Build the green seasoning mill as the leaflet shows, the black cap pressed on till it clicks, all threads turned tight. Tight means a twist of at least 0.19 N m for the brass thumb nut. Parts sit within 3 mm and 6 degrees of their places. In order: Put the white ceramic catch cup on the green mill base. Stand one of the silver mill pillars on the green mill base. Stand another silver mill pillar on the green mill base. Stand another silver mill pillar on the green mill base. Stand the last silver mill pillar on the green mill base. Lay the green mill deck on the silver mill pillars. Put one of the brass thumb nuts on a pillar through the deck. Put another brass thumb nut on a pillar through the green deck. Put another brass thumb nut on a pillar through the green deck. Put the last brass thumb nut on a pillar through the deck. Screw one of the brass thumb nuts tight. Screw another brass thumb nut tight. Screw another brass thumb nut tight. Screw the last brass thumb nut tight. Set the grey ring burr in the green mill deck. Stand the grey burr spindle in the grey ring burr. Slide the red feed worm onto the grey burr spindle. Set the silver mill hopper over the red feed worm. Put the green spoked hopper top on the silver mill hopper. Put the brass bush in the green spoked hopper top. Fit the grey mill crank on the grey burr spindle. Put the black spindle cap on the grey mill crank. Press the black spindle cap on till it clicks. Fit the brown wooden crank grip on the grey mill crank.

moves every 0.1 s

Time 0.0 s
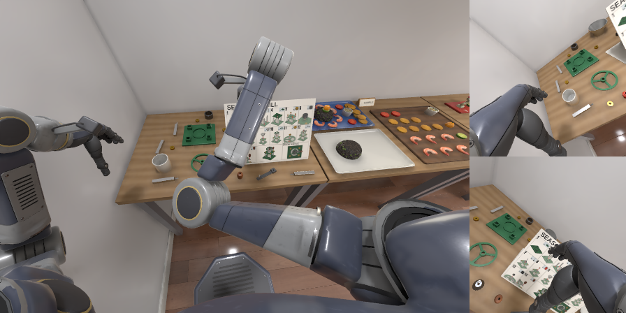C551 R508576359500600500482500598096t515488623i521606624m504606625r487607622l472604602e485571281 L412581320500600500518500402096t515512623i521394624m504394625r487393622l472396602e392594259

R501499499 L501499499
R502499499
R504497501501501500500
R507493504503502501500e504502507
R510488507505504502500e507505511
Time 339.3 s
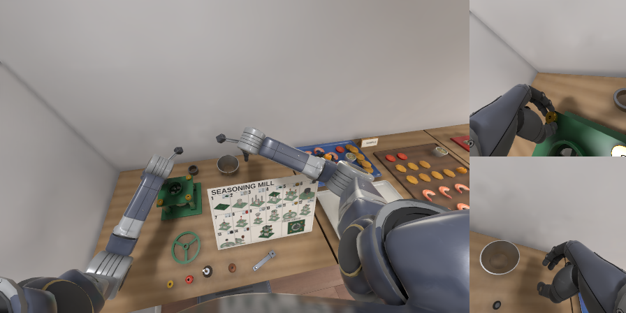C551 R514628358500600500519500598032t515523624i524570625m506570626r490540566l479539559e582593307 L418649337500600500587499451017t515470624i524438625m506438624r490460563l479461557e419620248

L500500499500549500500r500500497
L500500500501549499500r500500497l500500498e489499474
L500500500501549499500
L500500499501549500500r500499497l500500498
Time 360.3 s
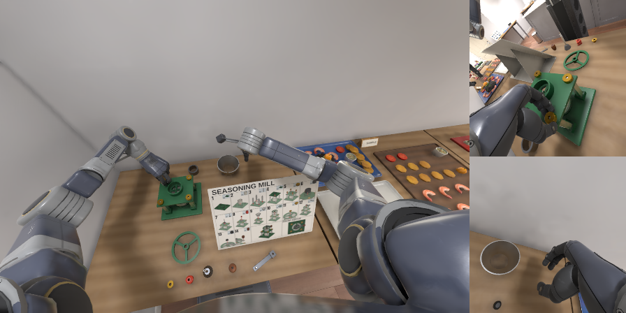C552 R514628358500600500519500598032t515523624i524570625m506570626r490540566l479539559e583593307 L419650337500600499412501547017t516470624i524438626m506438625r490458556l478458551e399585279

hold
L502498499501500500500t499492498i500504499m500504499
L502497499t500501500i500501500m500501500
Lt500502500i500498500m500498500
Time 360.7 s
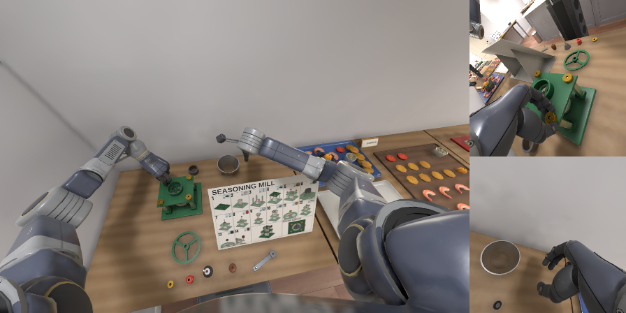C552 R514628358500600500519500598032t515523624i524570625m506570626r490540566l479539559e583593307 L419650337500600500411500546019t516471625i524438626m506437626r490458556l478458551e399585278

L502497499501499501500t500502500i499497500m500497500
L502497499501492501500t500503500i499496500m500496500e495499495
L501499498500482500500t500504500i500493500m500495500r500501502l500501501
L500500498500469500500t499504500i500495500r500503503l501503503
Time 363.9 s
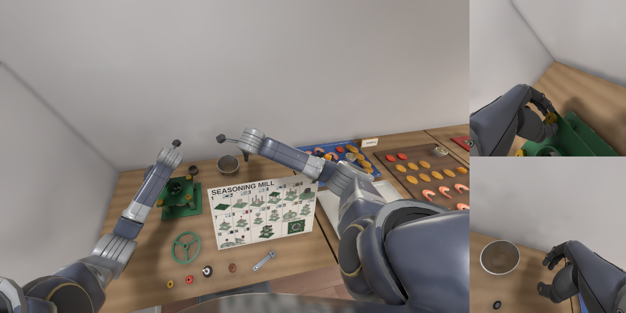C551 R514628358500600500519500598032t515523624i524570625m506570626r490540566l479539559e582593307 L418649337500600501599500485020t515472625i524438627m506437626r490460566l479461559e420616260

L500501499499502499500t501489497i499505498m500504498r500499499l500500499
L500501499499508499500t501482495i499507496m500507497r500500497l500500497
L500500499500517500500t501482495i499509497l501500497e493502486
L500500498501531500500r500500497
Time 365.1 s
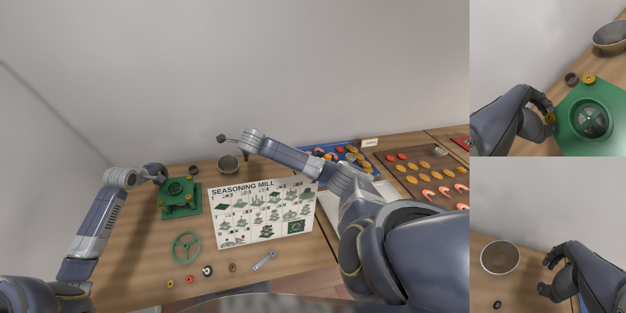C551 R514628358500600500519500598032t515523624i524570625m506570626r490540566l479539559e582593307 L419650337500600500496500400017t515470624i525439626m506438625r490460558l479460553e402611236

L500500499500549500500r500499499l500499499
L500500500500550499500
L500500500500550499500
L500500500500549499500r500499499l500499499
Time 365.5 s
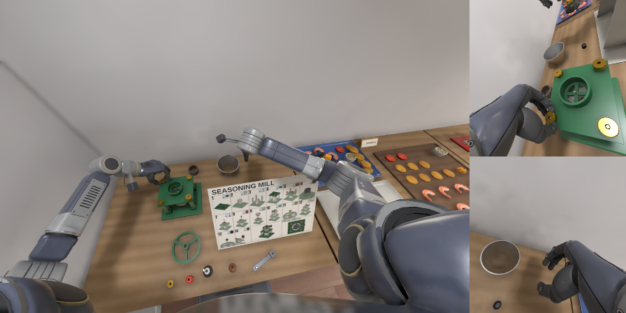C551 R514628358500600500519500598032t515523624i524570625m506570626r490540566l479539559e582593307 L419650337499600500423499436017t516470624i525439626m506438625r490459557l478459552e392600247

L500500500500549499500e497475547
L500500500500550499500
L500499499500550500500
L501499499500549500500
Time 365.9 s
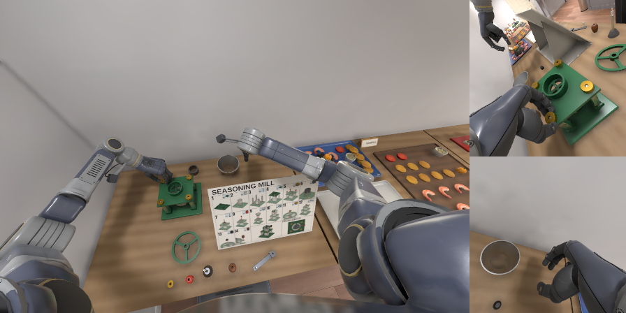C551 R514628358500600500519500598032t515523624i524570625m506570626r490540566l479539560e582593307 L418650337500600500400500505017t516470624i525439626m506437625r490458556l478458551e393590267

L501499500500546500500
L501499500500529500500e516484531
hold
L501499499500502500500
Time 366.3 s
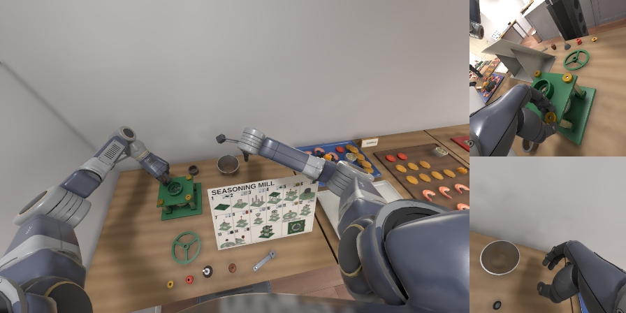C552 R514628358500600500519500598032t515523624i524570625m506570626r490540566l479539559e582593307 L418650337500600500412500547017t516470624i525439626m506437625r490458556l478458551e398584278

hold
Lt500489497i498507497m500505498r500499499
Lt500492498i498505498m500504499r500499500
Lt500497499i499502499m500501499
L502499499t500501500i501500500m500499500r500501500
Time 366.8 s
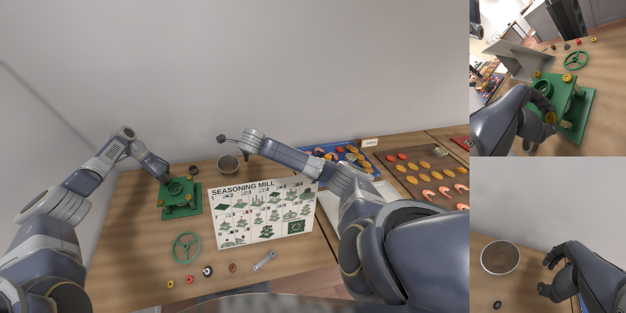C551 R514628358500600500519500598032t515523624i524570625m506570626r490540566l479539559e583593307 L418650337500600500412500547018t516471624i524438626m506437625r490457556l478458551e398584279

L502499499500499501500t500502500i501498500m500498500r500501500
L502499499500498501500t500503500i500497500m500497500
L502499499500492500500t500504500i500496500m500496500
L501499499500483500500t499504500i499493500m500496500r500502503l500502504
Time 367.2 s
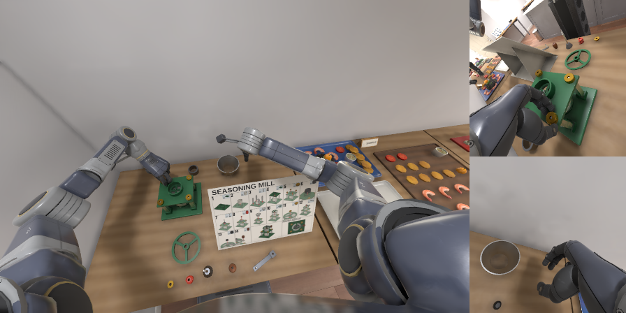C552 R514628358500600500519500598032t515523624i524570625m506570626r490540566l479539559e583593307 L419650337499600500410499544024t516474625i525436626m506434625r490458556l478458551e398585278

L500499498500469500500t499502500i499495500m500497500r500501506l500501503
L500499498500457500500r500501505l501502506e483518460
L500499498500452500500
L500499498500451500500r500500502l500500503
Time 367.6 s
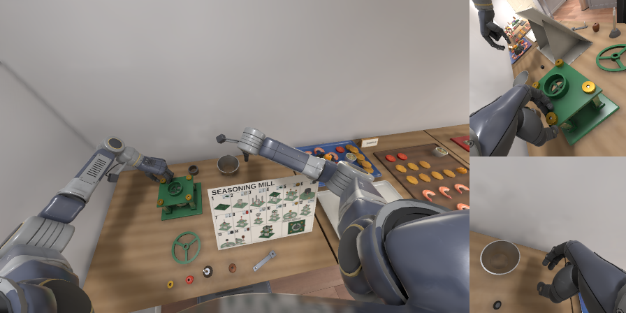C552 R514628358500600500519500598032t515523624i524570625m506570626r490540566l479539559e583593307 L419650337499600499401499485031t515476625i524430626m506431625r490460561l479460556e392592261

L501499499500451500500r500500502l500500502e498521454
L501500499500451500500i500501500l500500502
L501500500501451500500r500500502
L502499500501451500500r500500502
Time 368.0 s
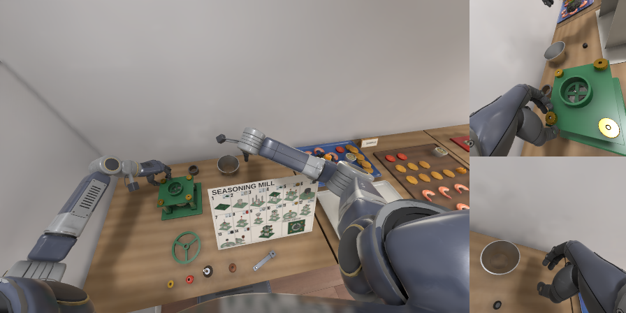C551 R514628358500600500519500598032t515523624i524570625m506570626r490540566l479539559e583593307 L419650337499600499437499422031t515476625i524431626m506431625r490460564l478460559e393602242

L502499499500451500500r500500502
L501499499500451500500l501501501
L500499499500451501500
L500500499500450501500e533523508
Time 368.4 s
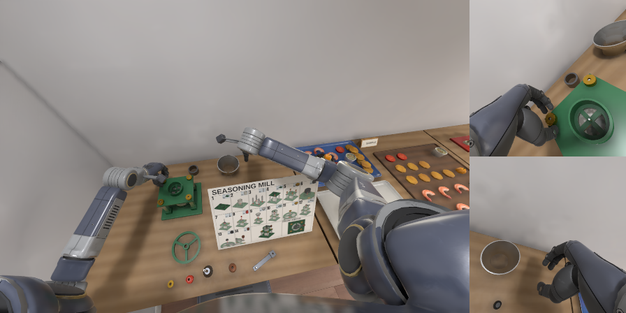C551 R514628358500600500519500598032t515523624i524570625m506570626r490540566l479539559e583593307 L419649338500600500506500400031t515476625i524431626m506431625r490460566l479461560e405613236

L500501499499450501500
L499501499499451501500
L500501498499451501500e515503534
L500501498499450501500
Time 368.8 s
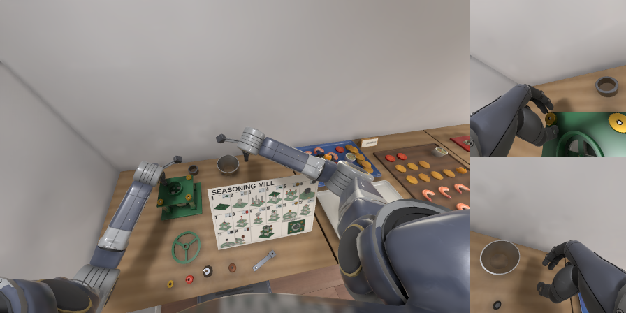C551 R514628358500600500519500598032t515523624i524570625m506570626r490540566l479539560e582593307 L419649338500600500572500430031t515476625i524431626m506431625r490460566l479461560e415618245

L499500499499450501500
L500500499499454501500e510489544
L501499498500471501500
hold
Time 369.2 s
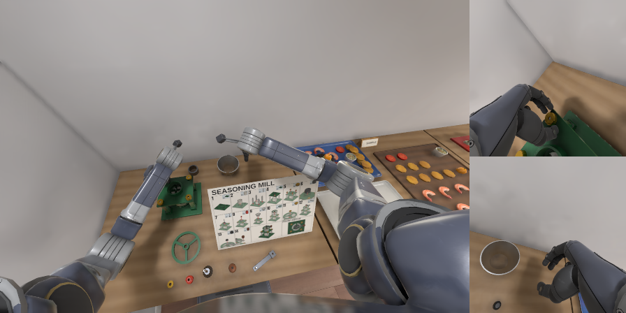C552 R514628358500600500519500598032t515523624i524570625m506570626r490540566l479539559e582593307 L419649337499600500599501485031t515476625i524431626m506431625r490460566l479461560e419615261

hold
hold
hold
hold
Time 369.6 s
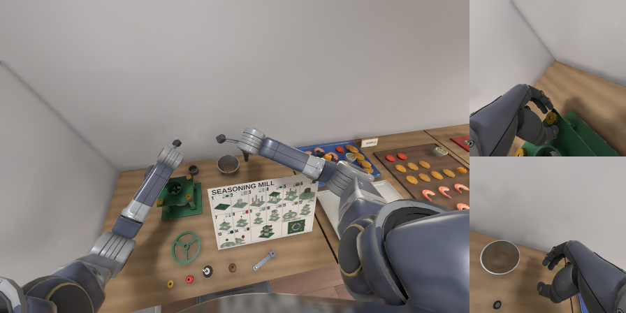C551 R514628358500600500519500598032t515523624i524570625m506570626r490540566l479539559e582593307 L418649337499600500599501486031t515476625i524431626m506431625r490460566l479461560e419615261

L500501500
hold
hold
hold
L500499498500500499500t500494500i500506500m500505500
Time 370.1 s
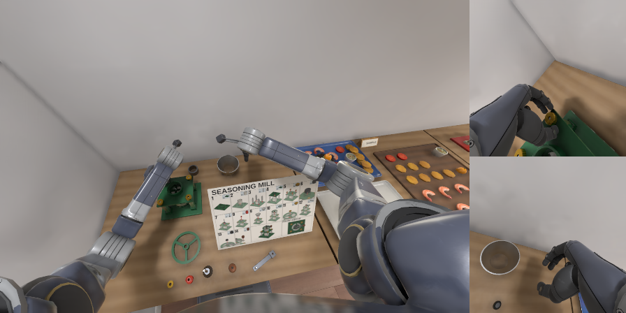C552 R514628358500600500519500598032t515523624i524570625m506570626r490540566l479539559e582593307 L418650337499600500599501486031t515476625i524431626m506431625r490460566l479461560e419615261

L499500498
L499500498i500506500m500505500
Lt500499500i500506500m500505500
L500499498i500506500m500505500
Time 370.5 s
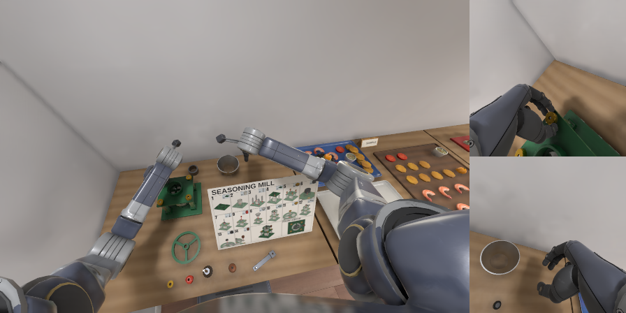C551 R514628358500600500519500598032t515523624i524570625m506570626r490540566l479539559e582593307 L418650337500600500599500486021t515472625i524437626m506436625r490460566l479461560e419615261

L500499498500502500500t500498499i500502499m500501500
L500500498500509500500t500492498i499504498m500501499l500500499
L501500498500517500500t501485496i498506497m500504497r500500497l500500498
L500499498500530500500t501482495i498509497m500506497l501500497e491505474
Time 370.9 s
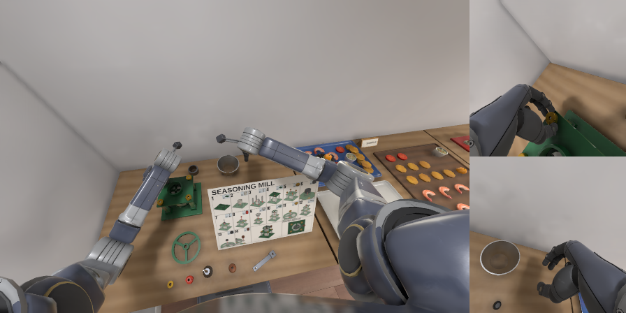C552 R514628358500600500519500598032t515523624i524570625m506570626r490540566l479539559e582593307 L418650337500600500596500473019t516471624i524438626m506438625r490460565l479461559e418616257

L500499499500543499500
L500499499500548499500r500500497l501500497e491505461
L500499499501549500500
L500499499501550500500r500500497l500500497e482495471
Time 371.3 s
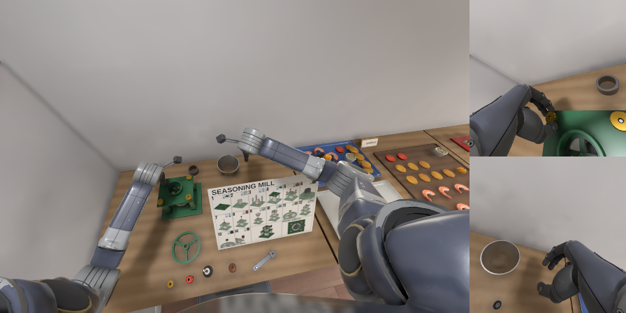C551 R514628358500600500519500598032t515523624i524570625m506570626r490540566l479539559e583593307 L418650337500600499558499418018t516470624i524438626m506438625r491460561l480461556e415619241

L501499499501550499500
L500499499501549499500t500485496r499500497l500500498e464478490
L500499499501549499500
L500499499500549500500
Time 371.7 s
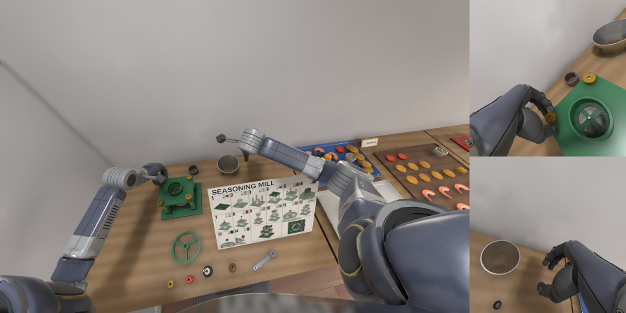C551 R514628358500600500519500598032t515523624i524570625m506570626r490540566l479539559e582593307 L418650337500600499496499400018t516470624i524438626m506438625r490460559l479461553e401610236

L500499499500549500500r500499498l500499499
L501499499500549499500
L501499499500549499500
L500499499500550499500r500498499l500499499
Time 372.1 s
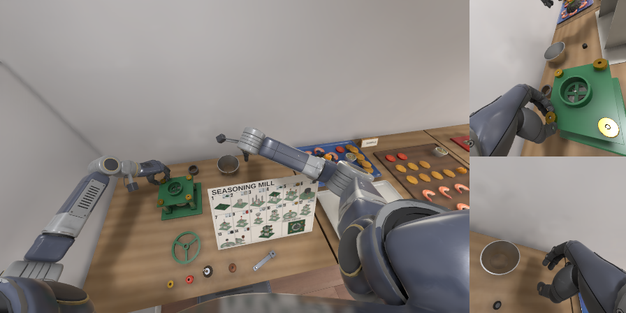C551 R514628358500600500519500598032t515523624i524570625m506570626r490540566l479539560e583593307 L418650337500600499424500435017t516470624i524438626m506438625r490459557l479460552e391599246

L501499498500550499500
L501499498501549500500
L501499498501549500500e510474552
L501499498500550500500
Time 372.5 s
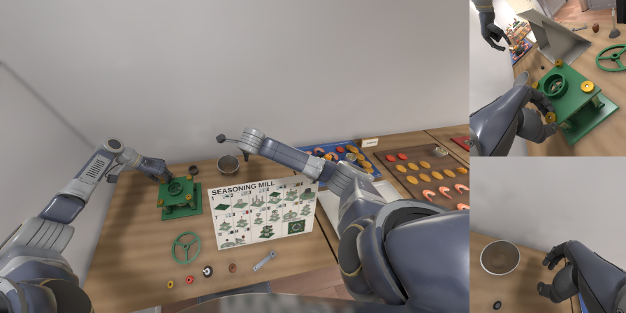C552 R514628358500600500519500598032t515523624i524570625m506570626r490540566l479539559e583593307 L419650337501600500400501495017t516470624i524438626m506438625r490458556l478459551e393589266

L501499498500546500500t498485495i499510497r499499499l500499500
L501498498500529500500
hold
Lt495485495
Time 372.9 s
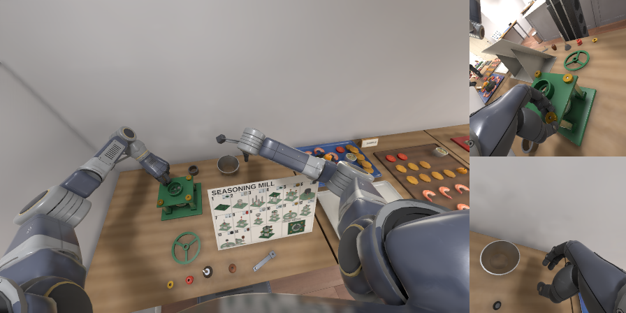C552 R514628358500600500519500598032t515523624i524570625m506570626r490540566l479539559e582593306 L418650336501600499411501547017t518470624i524438626m506438624r490457556l478458551e398584278

hold
Lt496489497i499507498m500504499
Lt499496499i500502499m500501499
L501498498501500500500t501501500i500499500m500499500
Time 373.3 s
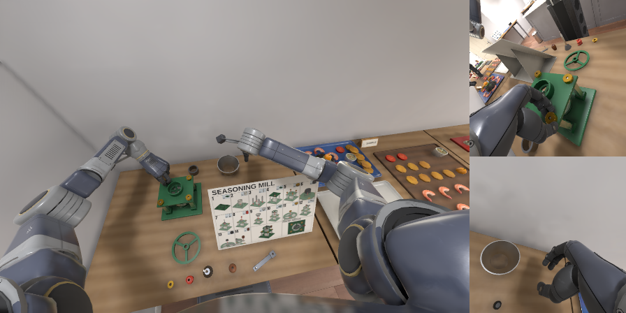C552 R514628358500600500519500598032t515523624i524570625m506570626r490540566l479539559e583593306 L419650337500600499411501546017t518471624i524438626m506438625r489457556l478458551e398584279

Lt500502500i500497500m500498500
L501498499501499501500t500503500i500496500m500497500
L501499499500492501500t500504500i500495500m500496500
L501499499500483500500t498504500i500494500m500495500r500502504l501502502
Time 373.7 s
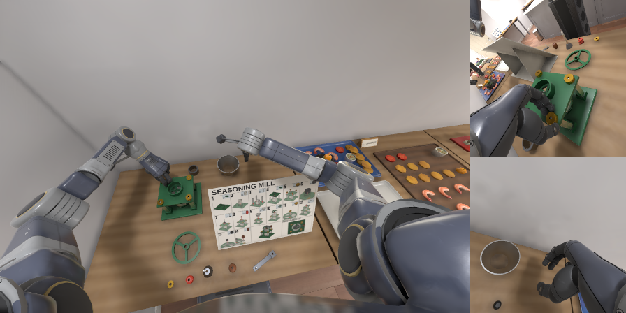C552 R514628358500600500519500598032t515523624i524570625m506570626r490540566l479539560e583593307 L419650337500600501410499544023t518473625i524435625m506435625r489457556l478458551e397585277

L500500499500469500500t498502500i499496500r500501504l500501503e485511472
L500500498501458500500t498500500r500502507l501502506
L500499498501453500500t498500500r500500504
L500498499500452500500l500500503e493521454
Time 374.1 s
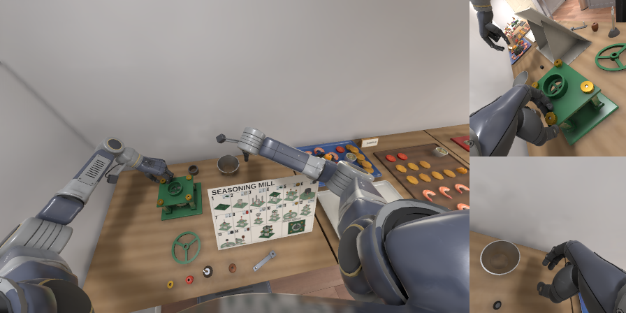C552 R514628358500600500519500598032t515523624i524570625m506570626r490540566l479539559e583593307 L419650337499600500401499486030t516476625i524430625m506431625r490459562l478461557e391592260

L501499499500452499500t499500500r500500502l500500502
L501500499500452499500r500500502e502519458
L501499499500452500500
L501499499500452500500r500500502l501500501
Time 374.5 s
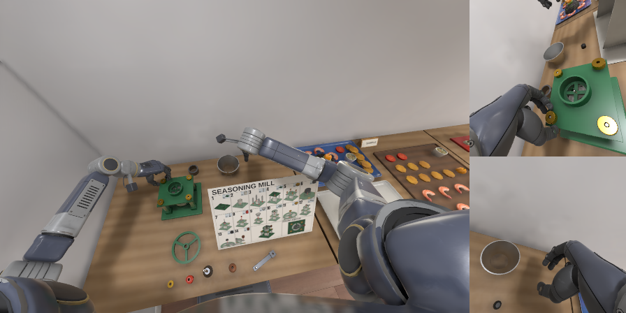C551 R514628358500600500519500598032t515523624i524570625m506570626r490540566l479539559e583593307 L418650337499600500436499423030t515476625i523430625m506431625r490459564l478461558e392601242

L502499500501452500500l501500501
L501499500501456500500r500501501
L500499500501472500500r500501501
hold
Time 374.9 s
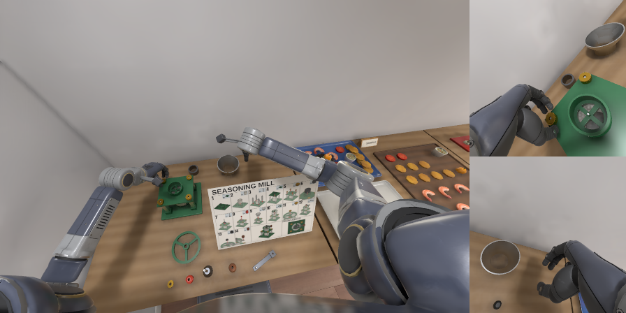C551 R514628358500600500519500598032t515523624i524570625m506570626r490540566l479539559e582593307 L419649337500600501490501401030t515476625i523430625m506431625r490460566l479461559e400609235

L500500499499498500500
hold
hold
hold
